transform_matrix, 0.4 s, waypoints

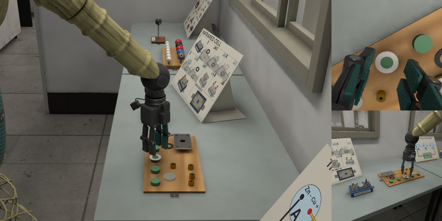R 719 -141 67, 1 1 -100, 72 69 1, 43. Camera 681 -1275 728, 5 90 -43, 100 -5 2
matrix: -0.692 0.722 0.008 0.719 0.722 0.692 0.006 -0.141 -0.001 0.010 -1.000 0.067; gripper: 0.043

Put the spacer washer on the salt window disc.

matrix: -0.692 0.722 0.007 0.720 0.722 0.692 0.005 -0.141 -0.002 0.009 -1.000 0.036
